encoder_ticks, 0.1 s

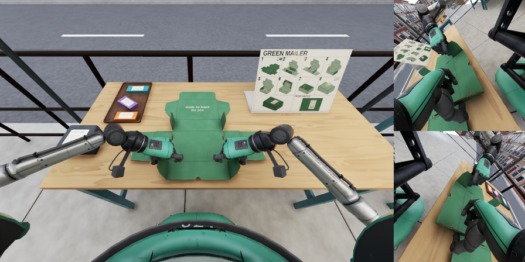R joints 4 42 -20 121 71 -73 -52, 334 -120 49, 1 6 -100, 9 99 6, 30, tips 16 16 107, 16 78 107, 7 43 74, -10 40 66, -22 39 59. L joints 35 63 -60 121 84 -48 -45, 334 108 49, 1 -8 -100, -9 99 -8, 30, tips 16 -16 107, 16 -78 108, 6 -43 74, -10 -40 66, -21 -39 59. Torso joints 286. Base. Head 0 49. Camera 113 0 552, 60 0 -80, 0 -100 0
2095,2531,1816,3424,2855,1215,1456,30,16,16,107,16,78,107,7,43,74,-10,40,66,-22,39,59,2450,2768,1369,3423,3009,1504,1541,30,16,-16,107,16,-78,108,6,-43,74,-10,-40,66,-21,-39,59,286,0,0,2048,2047,2601

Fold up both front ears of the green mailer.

2103,2524,1806,3425,2845,1214,1466,28,17,16,107,17,72,107,7,44,75,-10,40,65,-21,39,59,2453,2757,1366,3423,2996,1500,1556,27,16,-16,106,17,-71,108,6,-43,74,-10,-40,65,-21,-39,59,286,0,0,2048,2046,2601
